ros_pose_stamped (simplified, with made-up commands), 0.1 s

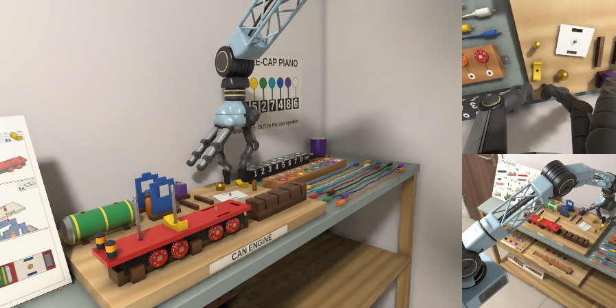R 925 -111 90, 1 5 -100, 9 99 5, 25, tips 0 -25 176, 30 122 159, 0 23 178, -30 125 157. Camera 229 402 280, 80 -57 -19, -59 -81 -6
pose: {position: {x: 0.9255, y: -0.1107, z: 0.0898}, orientation: {x: 0.046, y: 0.999, z: 0.024, w: 0.002}}
gripper: {position: 0.0247}
thumb: {thumb_x: 0.0000, thumb_y: -0.0250, thumb_z: 0.1757}
index: {index_x: 0.0303, index_y: 0.1224, index_z: 0.1591}
middle: {middle_x: 0.0000, middle_y: 0.0230, middle_z: 0.1780}
ring: {ring_x: -0.0303, ring_y: 0.1245, ring_z: 0.1572}

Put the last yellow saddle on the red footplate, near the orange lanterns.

pose: {position: {x: 0.9239, y: -0.1111, z: 0.0855}, orientation: {x: 0.046, y: 0.999, z: 0.020, w: 0.002}}
thumb: {thumb_x: 0.0000, thumb_y: -0.0244, thumb_z: 0.1756}
index: {index_x: 0.0303, index_y: 0.1256, index_z: 0.1560}
middle: {middle_x: 0.0000, middle_y: 0.0226, middle_z: 0.1781}
ring: {ring_x: -0.0303, ring_y: 0.1248, ring_z: 0.1573}
